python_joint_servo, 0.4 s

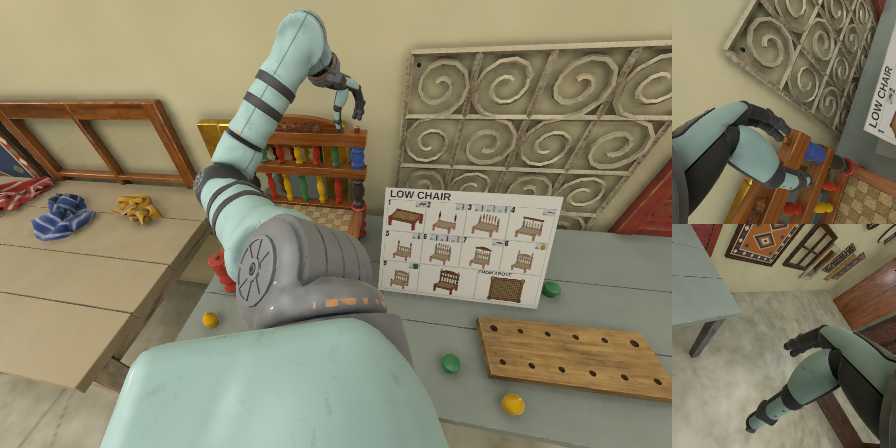R joints 57 -4 21 107 60 -164 64, 534 -211 399, -1 0 -100, 100 0 -1, 81, tips 13 -10 103, 18 89 104, 3 90 105. L joints -42 61 86 103 109 -115 46, 146 692 448, 0 4 -100, -77 -64 -3, 50, tips 12 -8 105, 20 -70 105, 5 -70 105. Torso joints 298. Base. Head 81 43. Camera 41 84 711, 6 72 -69, 99 -15 -7
right.servo_j([1.003, -0.062, 0.371, 1.867, 1.054, -2.859, 1.111])
right.gripper.move(0.081)
right.move_thumb(0.013, -0.010, 0.103)
right.move_index(0.018, 0.089, 0.104)
right.move_middle(0.003, 0.090, 0.105)
left.servo_j([-0.724, 1.067, 1.496, 1.794, 1.907, -2.010, 0.799])
left.gripper.move(0.050)
left.move_thumb(0.012, -0.008, 0.105)
left.move_index(0.020, -0.070, 0.105)
left.move_middle(0.005, -0.070, 0.105)
torso.move(0.298)
base.move(0.000, 0.000, 0.000)
head.move(1.417, 0.751)

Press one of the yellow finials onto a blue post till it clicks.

right.servo_j([1.007, -0.065, 0.375, 1.868, 1.054, -2.865, 1.112])
left.servo_j([-0.585, 1.076, 1.296, 1.897, 1.956, -1.934, 0.671])
left.move_middle(0.005, -0.071, 0.105)
